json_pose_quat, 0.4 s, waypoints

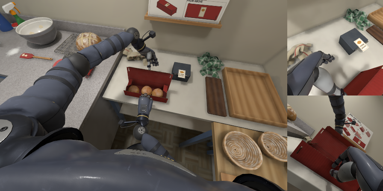R 432 90 54, 74 7 -67, 67 7 74, 0, tips 15 37 124, 16 57 126, 6 44 74, -10 40 66, -21 39 59. L 632 73 129, -48 -41 -78, -87 30 38, 96, tips 15 12 123, 21 -105 125, 4 -106 125, -13 -107 122, -28 -102 103. Base. Camera 116 15 636, 49 12 -86, 23 -97 0
{"right": {"position": [0.432, 0.090, 0.054], "rotation": [0.273, 0.613, 0.677, 0.301], "gripper": 0.000, "thumb": [0.015, 0.037, 0.124], "index": [0.016, 0.057, 0.126], "middle": [0.006, 0.044, 0.074], "ring": [-0.010, 0.040, 0.066], "little": [-0.021, 0.039, 0.059]}, "left": {"position": [0.632, 0.073, 0.129], "rotation": [0.335, 0.593, -0.732, 0.009], "gripper": 0.096, "thumb": [0.015, 0.012, 0.123], "index": [0.021, -0.105, 0.125], "middle": [0.004, -0.106, 0.125], "ring": [-0.013, -0.107, 0.122], "little": [-0.028, -0.102, 0.103]}, "base": [0.000, 0.000, 0.000]}

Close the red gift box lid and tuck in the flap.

{"right": {"position": [0.437, 0.091, 0.054], "index": [0.015, 0.057, 0.125], "middle": [0.006, 0.044, 0.075], "ring": [-0.010, 0.041, 0.067]}, "left": {"position": [0.598, 0.077, 0.122], "rotation": [0.370, 0.594, -0.714, -0.019], "gripper": 0.092, "thumb": [0.015, 0.005, 0.124], "index": [0.021, -0.102, 0.125], "middle": [0.004, -0.103, 0.125], "ring": [-0.013, -0.099, 0.122], "little": [-0.028, -0.099, 0.104]}}
